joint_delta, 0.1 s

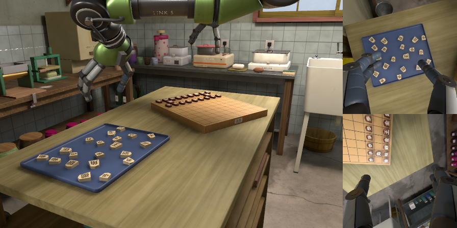R joints -1 55 31 5 -111 7, 745 -198 250, 26 0 -96, 96 -11 26, 126, tips 0 -75 146, 12 74 147, -12 74 147. L joints 35 31 59 46 -101 39, 641 461 186, 47 -7 -88, -17 -99 -1, 79, tips 0 49 146, 12 -48 147, -12 -48 147. Torso joints 805. Base. Camera 81 911 349, 58 -75 -31, -79 -61 -1

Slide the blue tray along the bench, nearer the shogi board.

R500500501500500500500 L504441532494548503501t500501500i500500500m500500500 B500500500
